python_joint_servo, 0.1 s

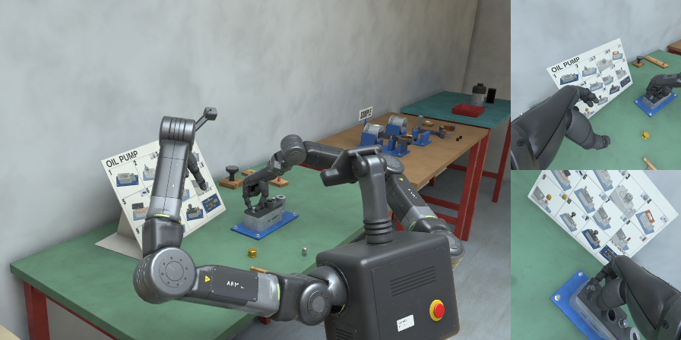R joints 132 16 -84 84 89 -71 34, 594 55 85, 0 1 -100, 79 62 0, 5, tips 21 34 124, 15 61 126, 6 46 62, -10 43 56, -22 42 51. L joints 3 109 69 97 115 -89 52, 457 332 260, 8 -50 -86, -99 -17 1, 70, tips 15 -4 125, 24 -89 126, 6 -89 126, -10 -40 66, -22 -39 60. Torso joints 78. Base. Camera -636 844 714, 80 -51 -33, -52 -85 5
right.servo_j([2.300, 0.285, -1.475, 1.471, 1.560, -1.246, 0.597])
right.gripper.move(0.005)
right.move_thumb(0.021, 0.034, 0.124)
right.move_index(0.015, 0.061, 0.126)
right.move_middle(0.006, 0.046, 0.062)
right.move_ring(-0.010, 0.043, 0.056)
right.move_little(-0.022, 0.042, 0.051)
left.servo_j([0.054, 1.903, 1.209, 1.685, 2.014, -1.548, 0.905])
left.gripper.move(0.070)
left.move_thumb(0.015, -0.004, 0.125)
left.move_index(0.024, -0.089, 0.126)
left.move_middle(0.006, -0.089, 0.126)
left.move_ring(-0.010, -0.040, 0.066)
left.move_little(-0.022, -0.039, 0.060)
torso.move(0.078)
base.move(0.000, 0.000, 0.000)

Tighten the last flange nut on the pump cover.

right.servo_j([2.214, 0.286, -1.372, 1.373, 1.704, -1.247, 0.149])
right.gripper.move(0.010)
right.move_thumb(0.018, 0.029, 0.124)
right.move_index(0.015, 0.065, 0.125)
right.move_middle(0.006, 0.045, 0.066)
right.move_ring(-0.010, 0.042, 0.059)
right.move_little(-0.021, 0.040, 0.053)
left.move_ring(-0.010, -0.041, 0.066)
left.move_little(-0.021, -0.039, 0.059)
